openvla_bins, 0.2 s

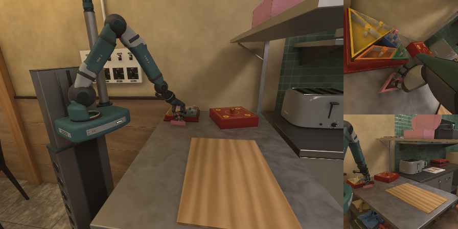R 43 19 1105, 4 94 33, 89 -18 43, 7, tips 15 35 124, 21 56 126, 4 56 125. Base. Camera 431, -4 -95 -32

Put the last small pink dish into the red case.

127 107 121 128 128 128 0 128 128 128 128 128 128 128 128 128 128 128 128
